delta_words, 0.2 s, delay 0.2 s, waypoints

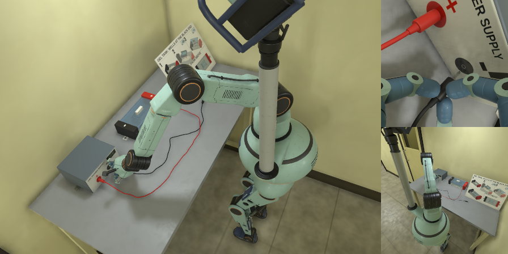R -425 1039 716, -60 72 34, 9 -36 93, 10, tips 0 -14 132, 10 5 132, -12 7 132. Base. Camera 1078, -7 74 67, 100 9 0

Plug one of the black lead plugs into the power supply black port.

R left 12 away 6 tipaway 0 close 10t500508494i500500501m506492493 B500500500
